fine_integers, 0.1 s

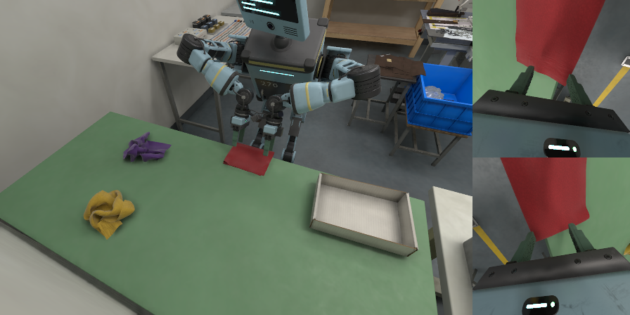R 505 -68 40, 44 -2 -90, 90 0 44, 66. L 508 83 39, 43 2 -90, -90 1 -43, 66. Base. Camera 1182 275 751, -60 -32 -73, -42 91 -5
50502,-6753,3988,19628,19629,4364,6621,50756,8314,3918,-19677,19687,-4204,6577,0,0,0

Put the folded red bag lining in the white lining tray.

48741,-6555,4259,17768,17803,6839,6681,48883,8222,4329,-17943,17836,-6743,6937,4,2,0
